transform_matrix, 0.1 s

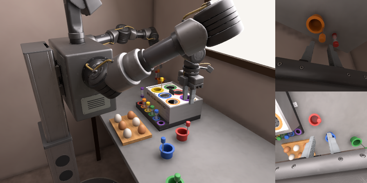R 419 -300 1046, 0 0 -100, -9 -100 0, 33. L 761 385 949, 30 6 -95, -19 98 0, 36. Base. Camera -162 -864 1459, 45 78 -43, 86 -51 -2
right matrix: 0.996 -0.088 0.005 0.419 -0.088 -0.996 0.003 -0.300 0.005 -0.004 -1.000 1.046; gripper: 0.033
left matrix: -0.934 -0.191 0.302 0.761 -0.181 0.981 0.063 0.385 -0.308 0.004 -0.951 0.949; gripper: 0.036
base: 0.000 0.000 0.000

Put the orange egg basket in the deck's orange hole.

right matrix: 0.996 -0.088 0.005 0.420 -0.088 -0.996 0.003 -0.300 0.005 -0.004 -1.000 1.046
left matrix: -0.933 -0.191 0.304 0.761 -0.181 0.982 0.063 0.384 -0.310 0.004 -0.951 0.918
